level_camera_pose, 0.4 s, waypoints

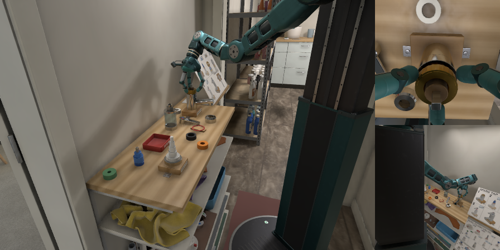R 10 346 1160, 0 100 0, 75 -1 66, 49, tips 0 -33 152, 28 16 152, -29 17 152. Base. Camera 1381, -1 43 90, 100 3 0
R503587540500600500575499566049t500500500i500500500m500500500 B500500500

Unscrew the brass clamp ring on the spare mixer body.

R503587540500600500599500485049t500501500i500501500
